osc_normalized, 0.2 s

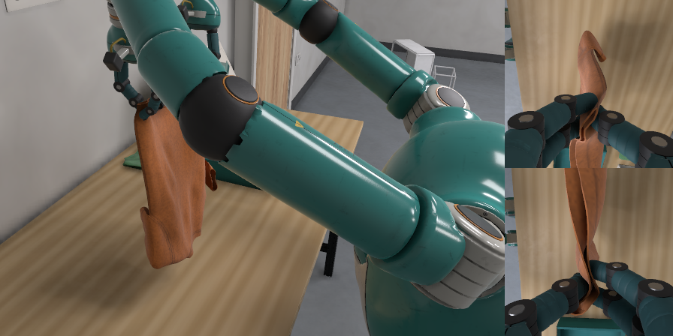R 533 -134 1244, 0 18 -98, 100 0 0, 0, tips 0 -6 146, 12 5 147, -12 1 147. L 531 85 1249, 1 -17 -99, 100 0 1, 0, tips 0 5 146, 12 -1 146, -12 -6 148. Base. Camera 157 742 1548, 24 -84 -48, -96 -29 3

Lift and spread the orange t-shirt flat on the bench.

[-0.001, 0.000, 0.008, 0.000, 0.000, 0.000, 1.00, 0.000, 0.000, 0.000, 0.000, 0.000, 0.000, 0.000, 0.000, 0.000, 0.000, 0.000, 0.000, 0.000, 0.000, 0.000, 1.00, 0.000, 0.000, 0.000, 0.000, 0.000, 0.000, 0.000, 0.000, 0.000, 0.000, 0.000, 0.000]
